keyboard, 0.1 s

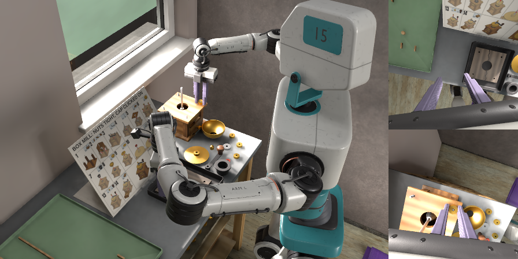R 30 1086 1463, 0 100 0, 92 0 -38, 24. L -91 1017 919, 0 100 0, 19 0 98, 61. Base. Camera 1215, 0 65 76, 100 0 0

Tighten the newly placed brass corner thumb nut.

R> e11 z15
